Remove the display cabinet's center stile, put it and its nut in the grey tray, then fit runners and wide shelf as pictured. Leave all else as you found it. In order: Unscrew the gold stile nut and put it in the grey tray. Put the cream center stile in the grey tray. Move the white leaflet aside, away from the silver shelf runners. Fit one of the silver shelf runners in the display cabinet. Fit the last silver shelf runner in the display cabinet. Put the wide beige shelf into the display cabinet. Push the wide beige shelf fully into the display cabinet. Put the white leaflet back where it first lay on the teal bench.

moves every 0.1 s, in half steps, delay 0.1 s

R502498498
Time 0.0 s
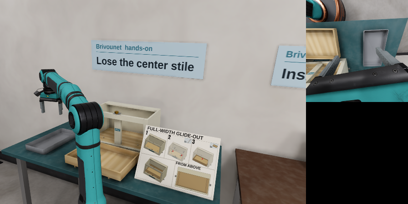C515 R347600537500600500402500518110

E504510
E514534
E528568
E542602
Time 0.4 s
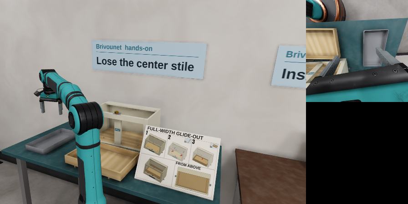C515 R347600537500600500402500518110

E552627
E556637
E554630
E544607
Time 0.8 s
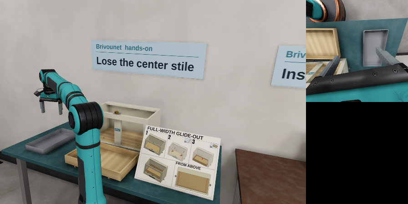C515 R347600537500600500402500518110

E529571
hold
hold
hold
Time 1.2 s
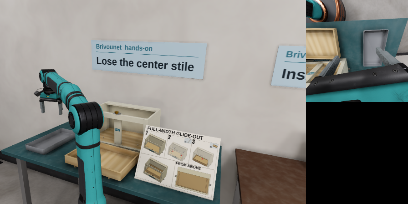C515 R347600537500600500402500518110

hold
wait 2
R504464499506502499500
R511430502512502498500
R526394511518504497500
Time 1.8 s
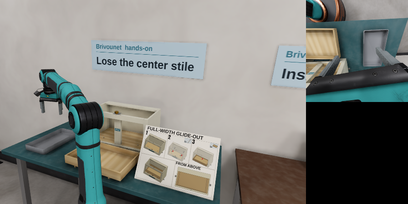C515 R347599537500600500402500518110

R546384520519506494500
R571388531519506494500
R591400537519506494500
R605412543519504494500
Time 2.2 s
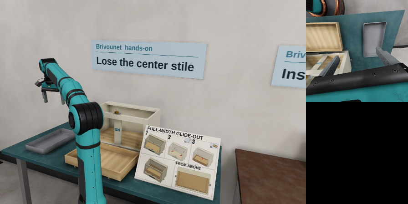C515 R353582541503599510402501521110

R615420547519504494500
R617426547517504494500
R618428549517504494500
R618428548518506496500
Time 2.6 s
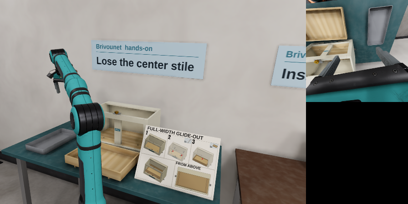C515 R371568548506598521403501523110

R617428550517506496500
R617428549517506496500
R618428550517504494500
R619428549517504493500
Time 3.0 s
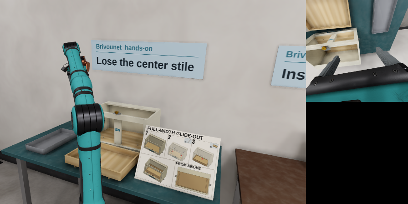C515 R390556557508595529403500526110

R619428548517504493500
R619428547517504493500
R618428549517504495500
R619428549519506494500
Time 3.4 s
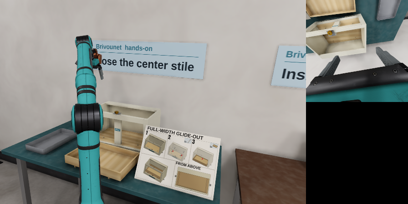C515 R409544565512592538404501528110

R619428548519506494500
R618428550517506493500
R619428550517504495500
R617428550517504494500
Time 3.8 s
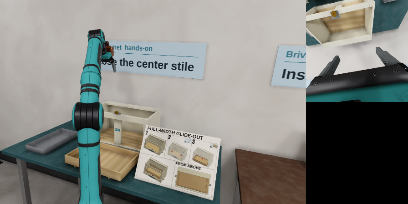C515 R431531575516587547405500531110

R617428547517504494500
R607432542517504494500
R591444538513504495500
R562462525509504497500
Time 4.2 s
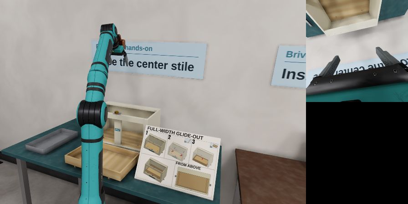C515 R448520582518582554406500533110

hold
hold
hold
hold
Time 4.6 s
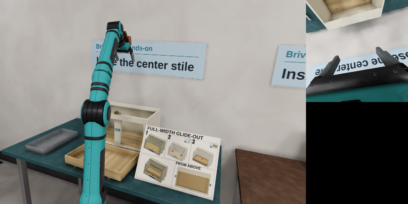C515 R456516585520580556406499535110

hold
hold
hold
R500496496
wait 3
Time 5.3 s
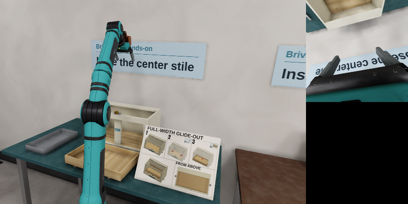C515 R455516585521580556406500535110

R515508488501510504460
R531520480501522508460
R548532469501536513460
R555538466497542514477
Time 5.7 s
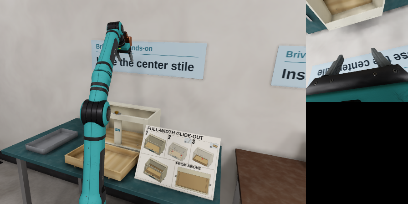C515 R457517584522580556408498539073

R559542467497544517500
R561542465497544515500
R561544465498546516500
R559542462499546516500
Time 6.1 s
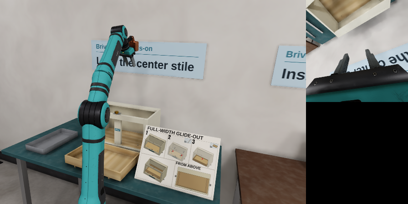C515 R467524579527583549421490560050

R558542463499546517500
R559544463499546516500
R560544465497546516500
R558542463498546516500
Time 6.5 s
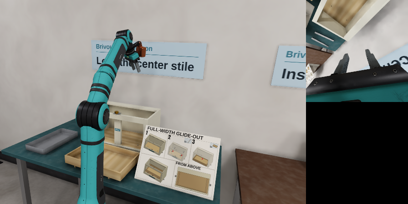C515 R477532573531586541441484579050

R557540463497544515500
R556542465499544515500
R556542464498544514500
R557544464498546516500
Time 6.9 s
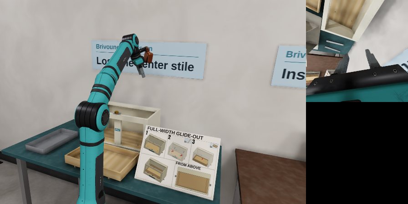C515 R487539568532589532465480591050

R557542465497546516500
R556544463498546516500
R556542464498546516500
R555542464499544516500
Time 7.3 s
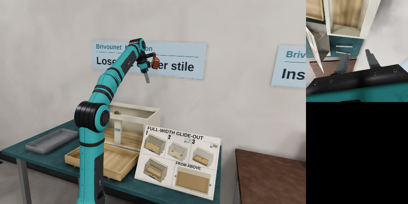C515 R498548561530593521496479598050

R556542464498546516500
R554542464497544516500
R554542464498546516500
R552542465497544515500
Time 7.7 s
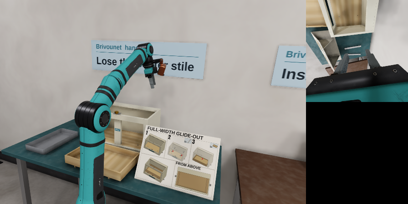C515 R506555556526596514520480596050

R554542464498546515500
R554542466497544516500
R553542466498546516500
R553542467498546517500
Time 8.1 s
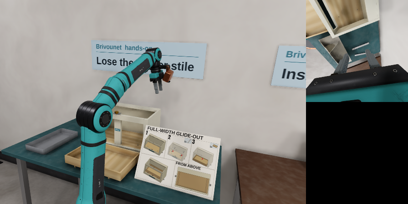C515 R515562551519598507546484587050

R552542466498546515500
R553540467499544516500
R550540466497544515500
R550540469498544516500
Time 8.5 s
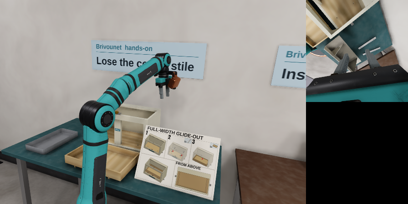C515 R526570545510599502571492570050

R547538470498542514500
R543534473498536512500
R527522480499524509500
hold
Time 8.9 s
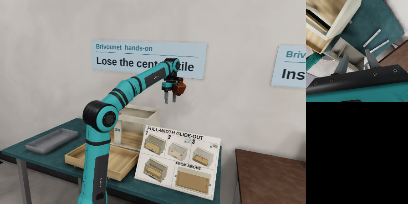C515 R533576541502600500585498553050

hold
hold
hold
hold
R496496500
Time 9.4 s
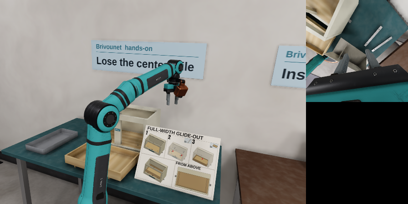C515 R535578540500600499587500549050

hold
hold
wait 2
B500502500
B500510500
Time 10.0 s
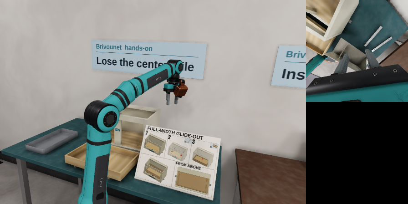C515 R535578540500600499587500549050

B500521500
B500532500
B500542500
B499551500
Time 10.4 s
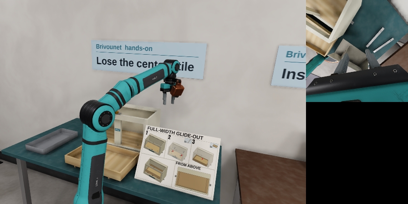C515 R527578541500600499587500549050

B499559499
B499566499
B500570500
B499572500
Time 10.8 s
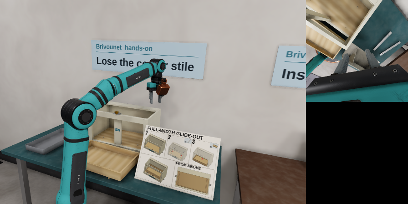C515 R505578545500600499587500549050

B499572500
B499572500
B500568500
B500563500
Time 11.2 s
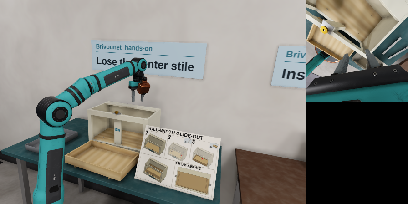C515 R473578550500600499587500549050

B500556500
B500548500
B500539500
B499528500
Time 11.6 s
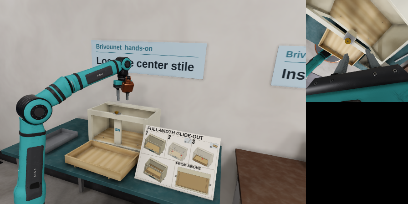C515 R451578554500600499587500549050

B499517500
hold
hold
hold
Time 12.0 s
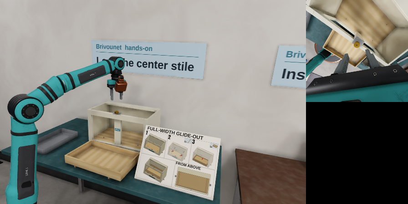C515 R445578555500600499587500549050

hold
hold
R494522499
R493550501
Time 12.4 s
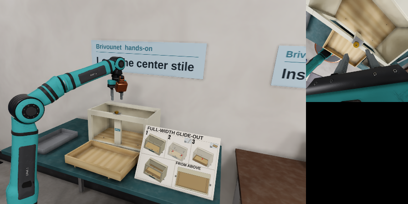C515 R446578555500600499587500549050

R493574501
R495578502
R496556500
hold
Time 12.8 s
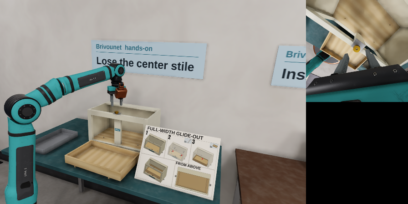C515 R445590555500600499587500549050

R497506496503502499500
hold
hold
R496496498500500500500
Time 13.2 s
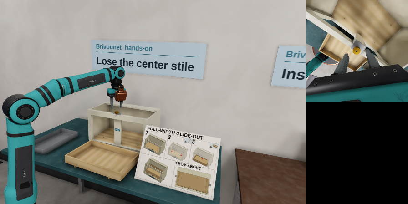C515 R445592555500600500588500548050

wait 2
R496514498
R497530496
R497544496
R497544494
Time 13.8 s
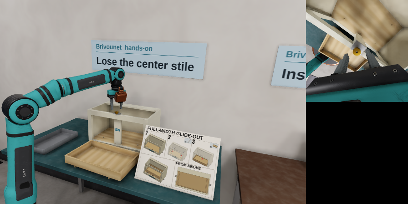C515 R445595555500600500588500548050

R497532496
hold
hold
R496498498500500500460
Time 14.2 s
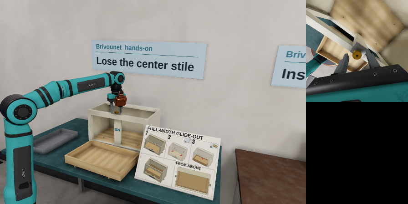C515 R445600555500600500588500548050

R496498498500500500460
R496498498500500500460
R498498499500500500471
hold
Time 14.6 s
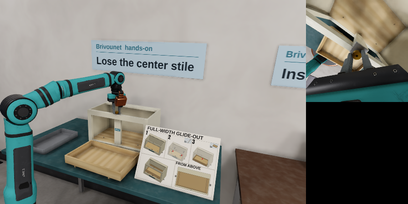C515 R445601555500600500588500548026

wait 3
R496498498500456500500
R496498498500410500500
R497498498500374500500
R497496497500364500500
R497496497500362500500
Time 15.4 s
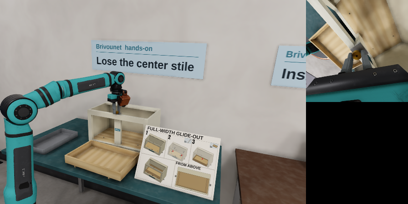C515 R445601555500600500556500583024

R496496497500360500500
R497496497500360500500
R496498496500360500500
R496498496500362500500
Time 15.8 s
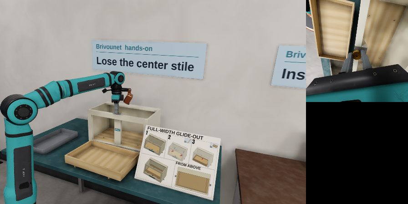C515 R445601555500600500489500599024

R497498497500362500500
R496498495500362500500
R497498495500360500500
R496498495500360500500
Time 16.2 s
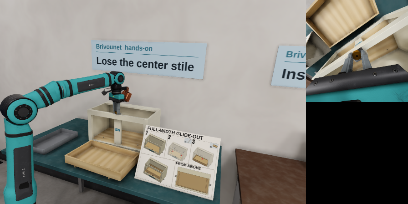C515 R445600555500600500421500561024

R497498495500362500500
R497498495500362500500
R498498496500362500500
R497498495500362500500
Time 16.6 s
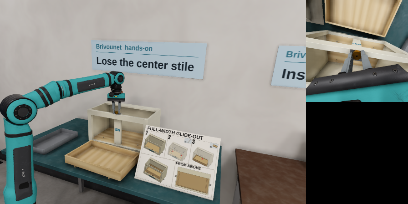C515 R445600555500600500401501485024

R498498495500362500500
R499498495500362500500
R498498496499360501500
R499498496498360501500
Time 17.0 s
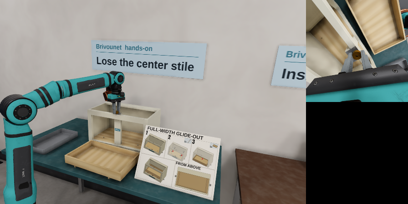C515 R445600555500600501450501413024

R498498496500360500500
R499498496500362500500
R498498496500370500500
R499498496498406500500
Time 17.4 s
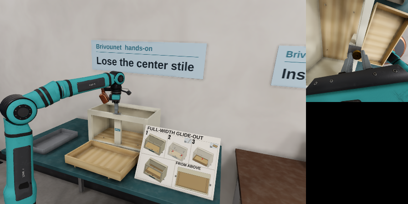C515 R445600555500600501518501402024

hold
hold
R498498496500496500500
hold
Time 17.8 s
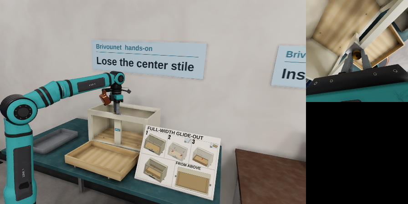C515 R445600555499600500556500417024

hold
hold
R499498497498500499514
R499498497498500499512
hold
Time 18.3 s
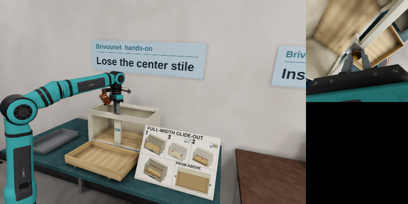C515 R445600555499600500556500417030

hold
R497498498500526500500
R497498498500568500500
R497498498500610500500
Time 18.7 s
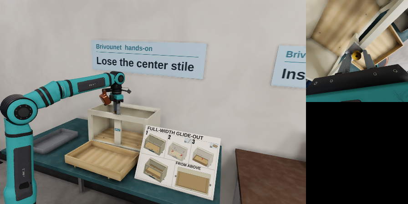C515 R445600555500600500554500416036

R496496498501634498500
R498496499501642498500
R498496498500642500500
R498498498502642500500
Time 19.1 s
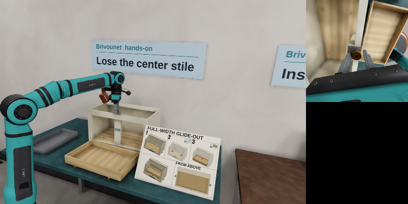C515 R445600555500600500488500401036

R497498499502642499500
R496498498502642499500
R497496497500642500500
R497498498500642500500
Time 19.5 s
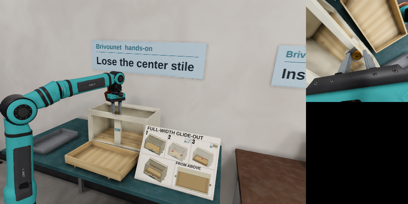C515 R445600555500600500419500441036

R498498499500642500500
R498498500500642500500
R498496498500642498500
R497496496500642498500
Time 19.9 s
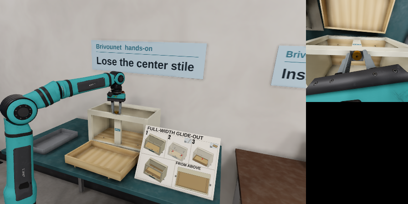C515 R445601555500600500402500520036

R497498497499642498500
R496498498500642500500
R499498499500642500500
R498496499500642500500
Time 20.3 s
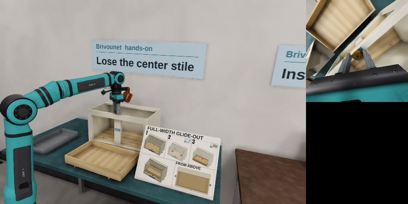C515 R445601555500600500449500586036

R498496499501642498500
R496498498500642498500
R496498498500642500500
R497498497500642500500
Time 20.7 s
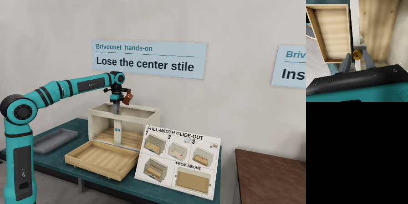C515 R445600555500600500528500596036

R499498498500644500500
R499498498500644500500
R498496499500642500500
R496496498499642502500
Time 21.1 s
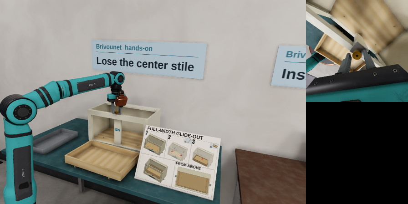C515 R445601555500600500590500543036

R496496499500642502500
R496498498500618500500
R498498498500574500500
hold
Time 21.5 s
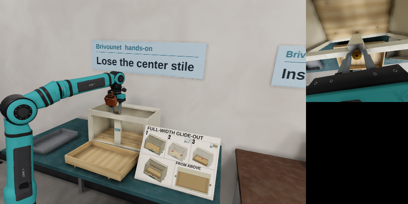C515 R445600555500600500594500465036

hold
R499498498500500500464
hold
hold
